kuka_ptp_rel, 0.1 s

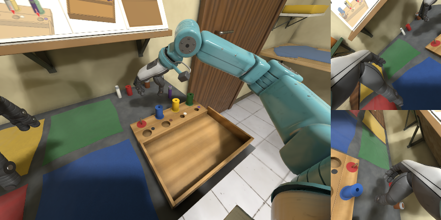R joints 107 55 -65 113 82 -71 0, 598 -194 113, 22 -10 -97, 59 81 6, 52, tips 15 13 124, 22 80 125, 4 80 125. L joints 145 37 -82 129 92 -96 93, 461 105 187, 0 0 -100, -100 0 0, 96, tips 15 12 123, 21 -106 124, 4 -106 125. Torso joints 85. Base. Head -32 42. Camera 250 -44 358, 63 -39 -67, -53 -85 0

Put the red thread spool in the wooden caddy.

R: PTP_REL {A1 0.03, A2 -0.61, A3 -0.07, A4 -1.05, A5 -0.44, A6 -0.51, A7 2.77}
L: PTP_REL {A1 0.02, A2 -0.05, A3 0.01, A4 -0.01, A5 0.02, A6 -0.02, A7 0.04}
